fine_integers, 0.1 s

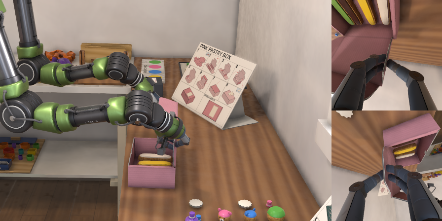R 614 -181 1035, 18 68 -72, -96 29 4, 0, tips 0 -8 144, 12 5 146, -12 8 147. L 590 75 1034, 65 -32 -69, 29 94 -16, 0, tips 0 6 144, 12 -7 146, -12 -9 146. Base. Camera 530 -1617 1690, 3 93 -36, 100 -3 3
61369,-18112,103467,-14524,19949,6338,0,0,-777,14449,1152,549,14554,-1151,775,14653,59031,7474,103384,2769,23419,-3370,0,0,627,14401,1151,-687,14569,-1152,-879,14622,0,0,0

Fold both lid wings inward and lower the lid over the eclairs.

60864,-17840,103467,-13053,20734,5892,0,0,1071,13427,1152,-816,13909,-1151,-954,13806,59027,6870,103404,1790,23418,-3117,0,0,-1115,13451,1152,745,13914,-1152,685,13871,3,-1,2
